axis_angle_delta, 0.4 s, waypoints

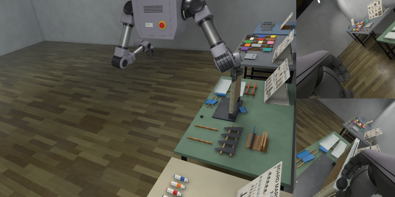R 300 -400 340, -1 -1 -100, 100 1 -1, 36, tips 15 21 124, 23 72 125, 5 72 125, -11 40 66, -27 37 59. L 350 305 435, 26 10 -96, -96 12 -24, 25, tips 15 -27 124, 22 -67 125, 5 -66 125, -11 -40 66, -27 -38 59. Base. Camera -1292 -675 1095, 73 47 -49, 49 -87 -10

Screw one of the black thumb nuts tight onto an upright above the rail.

right position: -0.1 0.0 0.1; rotation: 0.02 0.00 1.00 29.7; gripper: 3.6; thumb: 0.0 0.0 0.0; middle: 0.0 0.0 0.0; ring: 0.0 0.0 0.0; little: 0.0 0.0 0.0
left position: 0.0 0.0 0.0; rotation: 0.95 -0.21 0.21 0.1; gripper: 2.5; thumb: 0.0 0.0 0.0; index: 0.0 -0.1 0.0; middle: 0.0 0.0 0.0; ring: 0.0 0.0 0.0; little: 0.0 0.0 0.0
base: 0.0 0.0 0.0
